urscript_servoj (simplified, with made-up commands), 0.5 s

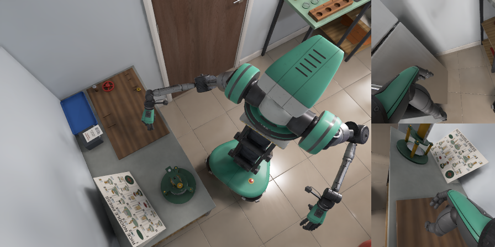R joints -4 42 31 65 73 -73 -75, 345 -586 93, 0 -1 -100, 88 48 0, 42, tips 15 18 124, 24 75 125, 7 75 126, -10 40 66, -22 39 59. L joints -57 25 36 126 44 -46 0, 226 441 121, -1 -1 -100, -98 -18 1, 96, tips 15 12 123, 21 -101 126, 4 -106 126, -13 -107 122, -28 -104 102. Torso joints 439. Base. Camera 646 48 1609, -27 -29 -92, -64 77 -5
right: servoj([-0.0755, 0.7294, 0.5406, 1.1275, 1.2719, -1.2787, -1.3016])
right: rq_move(144)
right: set_thumb([0.015, 0.018, 0.124])
right: set_index([0.024, 0.075, 0.125])
right: set_middle([0.007, 0.075, 0.126])
right: set_ring([-0.010, 0.040, 0.066])
right: set_little([-0.022, 0.039, 0.059])
left: servoj([-0.9888, 0.4449, 0.6298, 2.2069, 0.7613, -0.8012, 0.0075])
left: rq_move(0)
left: set_thumb([0.015, 0.012, 0.123])
left: set_index([0.021, -0.101, 0.126])
left: set_middle([0.004, -0.106, 0.126])
left: set_ring([-0.013, -0.107, 0.122])
left: set_little([-0.028, -0.104, 0.102])
set_torso([0.439])
set_base([0.000, 0.000, 0.0000])

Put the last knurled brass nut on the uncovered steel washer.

right: servoj([0.0116, 0.7677, 0.5164, 0.9018, 1.2951, -1.2727, -1.4773])
right: set_middle([0.007, 0.075, 0.125])
right: set_little([-0.021, 0.039, 0.059])
left: servoj([-0.9885, 0.4448, 0.6294, 2.2074, 0.7599, -0.8019, 0.0082])
left: set_index([0.021, -0.105, 0.125])
